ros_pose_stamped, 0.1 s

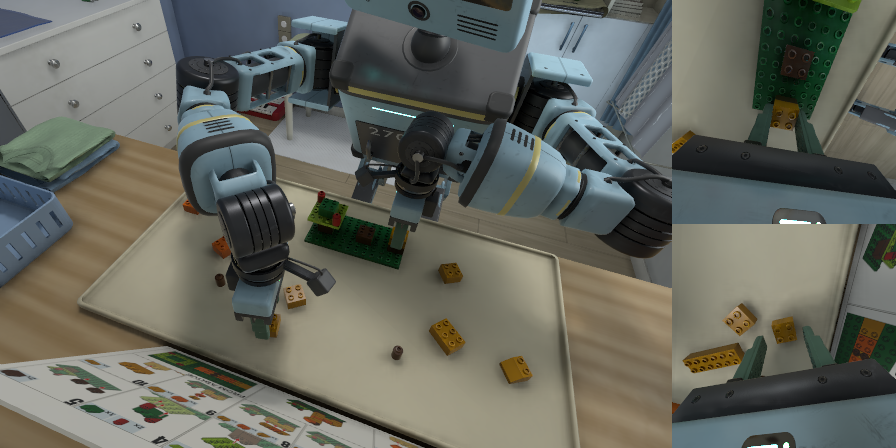R 643 -116 48, 0 -1 -100, 98 21 0, 52. L 404 43 48, 0 0 -100, -100 -1 0, 31. Base. Camera 888 47 552, -67 -18 -72, -32 94 6
right_pose: {position: {x: 0.6433, y: -0.1157, z: 0.0481}, orientation: {x: 0.627, y: 0.779, z: -0.006, w: 0.004}}
right_gripper: {position: 0.0516}
left_pose: {position: {x: 0.4045, y: 0.0425, z: 0.0485}, orientation: {x: 0.710, y: -0.704, z: 0.001, w: 0.002}}
left_gripper: {position: 0.0309}
base: {forward: 0.0000, left: 0.0000, turn_left: 0.000}

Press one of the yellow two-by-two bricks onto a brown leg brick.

right_pose: {position: {x: 0.6438, y: -0.1157, z: 0.0476}, orientation: {x: 0.627, y: 0.779, z: -0.006, w: 0.004}}
left_pose: {position: {x: 0.4036, y: 0.0430, z: 0.0412}, orientation: {x: 0.710, y: -0.704, z: 0.001, w: 0.003}}
left_gripper: {position: 0.0000}
